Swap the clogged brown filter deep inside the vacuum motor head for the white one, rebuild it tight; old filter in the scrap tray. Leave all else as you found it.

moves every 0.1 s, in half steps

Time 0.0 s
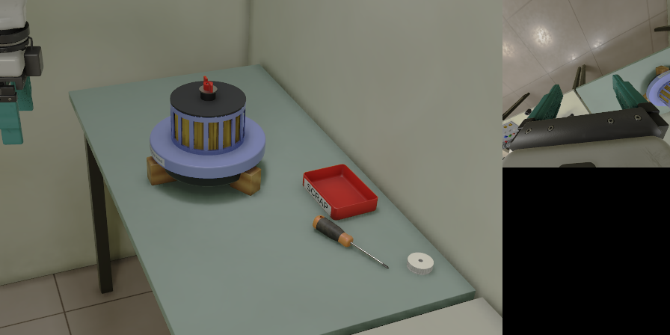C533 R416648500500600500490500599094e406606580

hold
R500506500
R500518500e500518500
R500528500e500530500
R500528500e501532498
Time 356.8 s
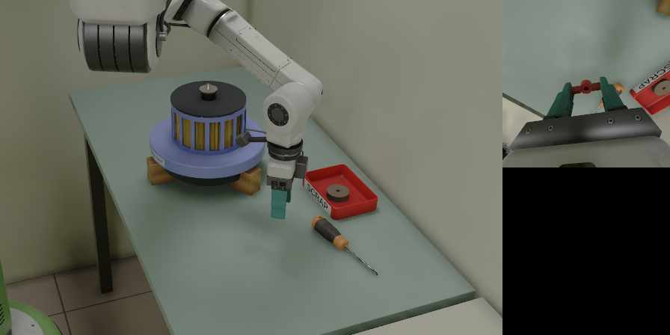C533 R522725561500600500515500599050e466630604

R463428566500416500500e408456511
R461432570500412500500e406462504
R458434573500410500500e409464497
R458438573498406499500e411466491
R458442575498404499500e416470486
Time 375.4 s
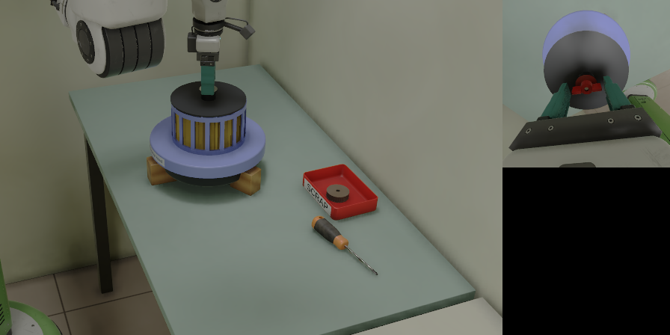C533 R482695632500600500500500400063e412615596

R500498500500500500476
hold
hold
Re500486500
hold
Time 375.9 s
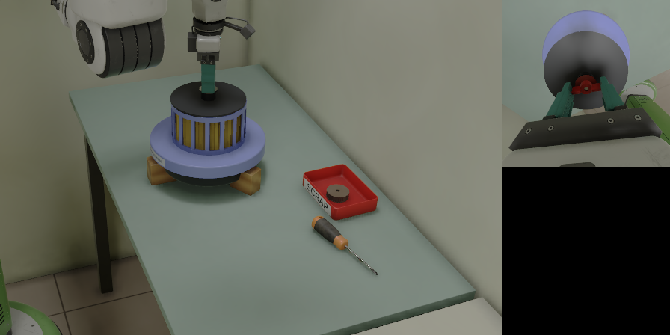C533 R482695632500600500500500400050e412614596

hold
R499500502500506500500e500494500
R499500502501540498500e502492501
R499500502501574498500
R499500502501590498500
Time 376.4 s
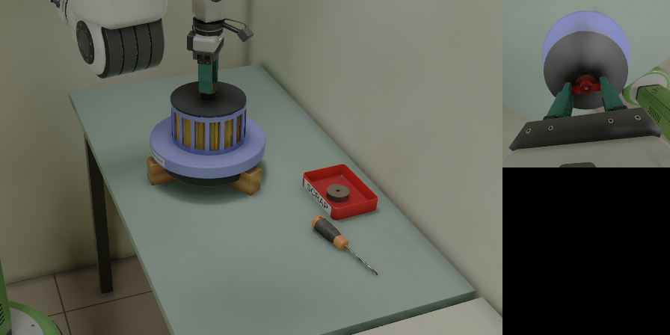C533 R482695632500600500473500404050e412613596

R499500502501594498500
R499500502501594498500e496504499
R499500502501594498500
R499500502501596498500e498502499
R501500503501596498500
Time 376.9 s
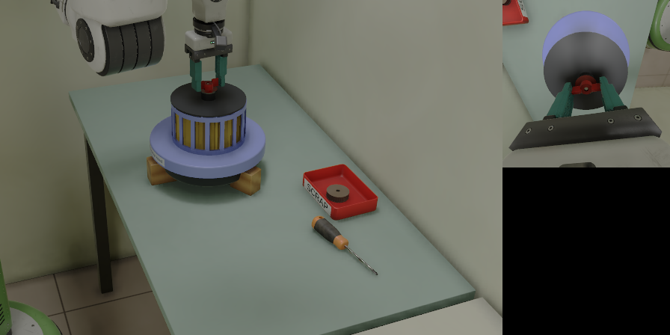C533 R482695632500600500409499458050e412614596

R501500503501594498500e498502499
R501500503501594498500
R501500503501596498500
R501500503501596498500e498502499
R501500503499594497500
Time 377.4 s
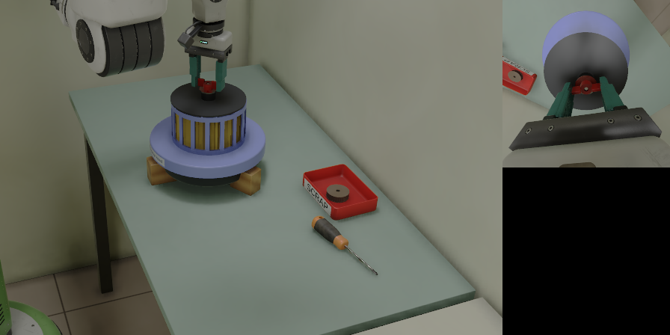C533 R482695632499600500410499543050e412615596

R501500503499594497500
R501500503499594497500e499500502
R501500503499596497500
R502500501499596497500
R502500501499594497500e498502499
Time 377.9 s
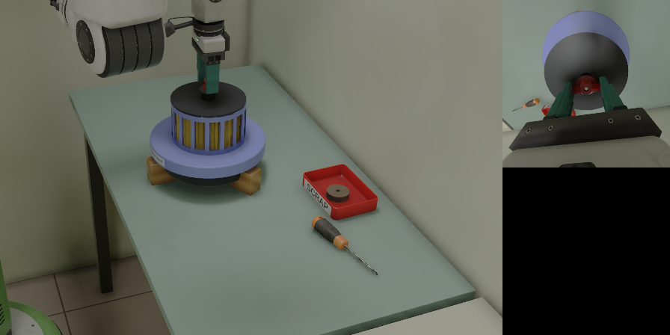C533 R482695632500600501474499597050e411615596

R502500501498594499500
R502500501498596499500
R502500501498596499500
R502500501498594499500e500502500
R502500501498594499500
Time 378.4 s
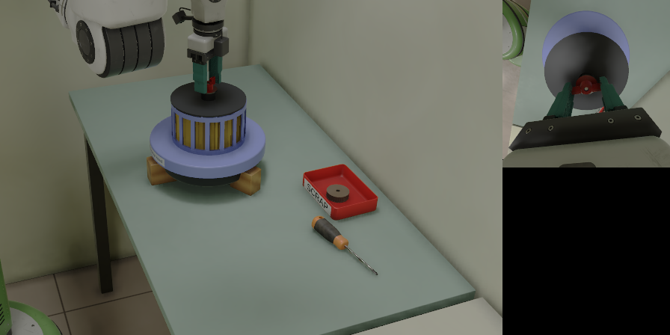C533 R482695632500600501557499582050e411616595

R502500501498596499500e503496503
R502500501498596499500
R503500499500594500500
R503500499499594502500e503500503
R503500499499596502500
